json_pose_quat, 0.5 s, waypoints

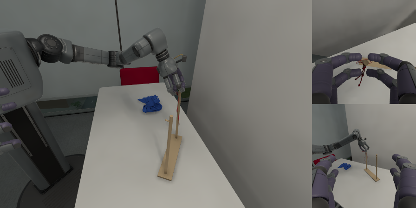R 497 -87 484, 29 95 -7, 96 -29 -1, 151, tips 22 -87 176, 22 87 176, -22 87 176, -22 -87 176. L 696 479 352, 47 18 -87, 36 -93 0, 13, tips 22 17 157, 22 -15 156, -22 -15 155, -22 15 156. Camera 929 -126 699, -44 71 -56, 84 53 2
{"right": {"position": [0.497, -0.087, 0.484], "rotation": [0.408, -0.590, -0.432, -0.546], "gripper": 0.151, "thumb": [0.022, -0.087, 0.176], "index": [0.022, 0.087, 0.176], "middle": [-0.022, 0.087, 0.176], "ring": [-0.022, -0.087, 0.176]}, "left": {"position": [0.696, 0.479, 0.352], "rotation": [0.046, -0.950, -0.176, -0.254], "gripper": 0.013, "thumb": [0.022, 0.017, 0.157], "index": [0.022, -0.015, 0.156], "middle": [-0.022, -0.015, 0.155], "ring": [-0.022, 0.015, 0.156]}}

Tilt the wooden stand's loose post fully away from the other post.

{"left": {"position": [0.695, 0.478, 0.351], "gripper": 0.026, "thumb": [0.022, 0.023, 0.157], "index": [0.022, -0.022, 0.156], "middle": [-0.022, -0.023, 0.156], "ring": [-0.022, 0.024, 0.156]}}
